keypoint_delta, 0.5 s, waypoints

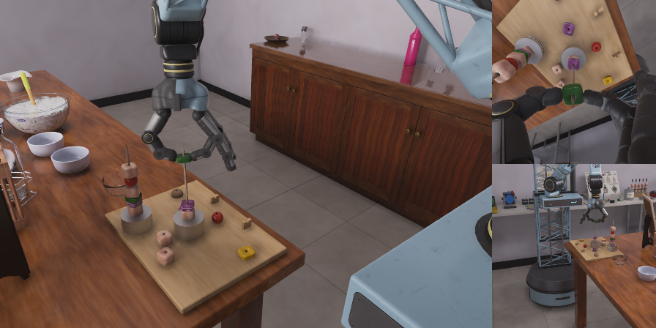R -124 384 718, 2 99 -13, 100 -2 4, 28, tips 0 -28 158, 30 100 174, 0 23 160, -30 100 174. Camera 594, 1 48 88, 100 -2 0

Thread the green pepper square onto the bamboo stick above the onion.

R501561539516472416486473414t500503499i500500500m500496499r500500500
